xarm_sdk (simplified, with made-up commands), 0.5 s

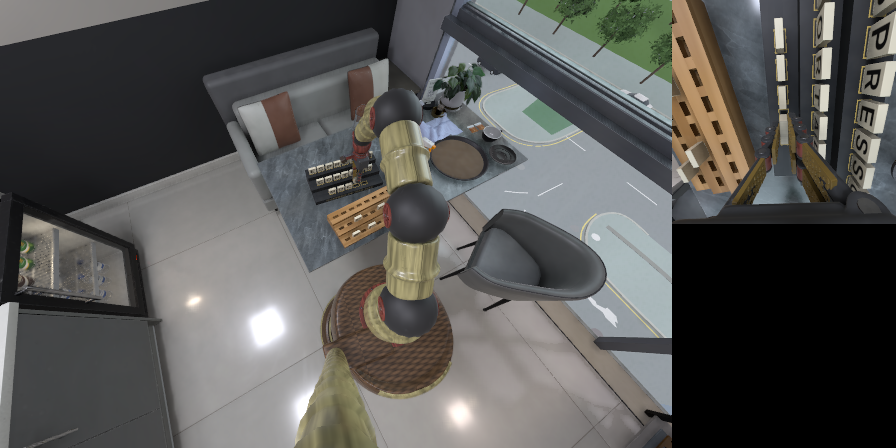R 672 -152 89, 0 0 -100, 100 2 0, 11. Base. Camera 39 170 1017, 41 -14 -90, -31 -95 0
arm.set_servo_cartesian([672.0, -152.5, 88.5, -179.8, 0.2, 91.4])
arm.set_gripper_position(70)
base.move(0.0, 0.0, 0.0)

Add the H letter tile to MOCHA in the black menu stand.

arm.set_servo_cartesian([671.6, -152.5, 71.4, -179.9, 0.2, 91.6])
arm.set_gripper_position(53)
